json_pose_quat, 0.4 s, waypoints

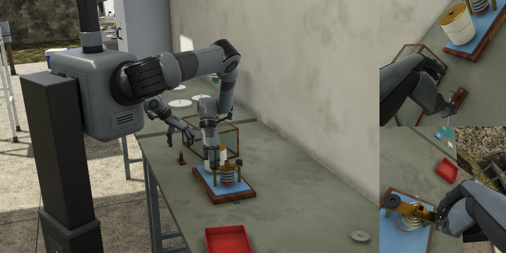R 447 -98 129, 0 0 -100, -66 -75 1, 17, tips 16 27 123, 25 60 125, 6 60 124, -13 42 57. L 549 225 91, 0 -1 -100, -62 78 -1, 68, tips 17 -4 124, 27 -89 125, 6 -89 125, -16 -88 121. Base. Camera -629 -1216 837, 61 71 -34, 74 -67 -6
{"right": {"position": [0.447, -0.098, 0.129], "rotation": [0.003, 0.935, -0.354, -0.001], "gripper": 0.017, "thumb": [0.016, 0.027, 0.123], "index": [0.025, 0.060, 0.125], "middle": [0.006, 0.060, 0.124], "ring": [-0.013, 0.042, 0.057]}, "left": {"position": [0.549, 0.225, 0.091], "rotation": [0.000, 0.329, -0.944, 0.003], "gripper": 0.068, "thumb": [0.017, -0.004, 0.124], "index": [0.027, -0.089, 0.125], "middle": [0.006, -0.089, 0.125], "ring": [-0.016, -0.088, 0.121]}, "base": [0.000, 0.000, 0.000]}

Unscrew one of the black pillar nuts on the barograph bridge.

{"right": {"position": [0.449, -0.097, 0.130], "rotation": [0.002, 0.996, 0.086, -0.001], "gripper": 0.002, "thumb": [0.019, 0.046, 0.117], "index": [0.024, 0.048, 0.121], "middle": [0.006, 0.051, 0.120], "ring": [-0.013, 0.041, 0.057]}, "left": {"ring": [-0.016, -0.089, 0.121]}}
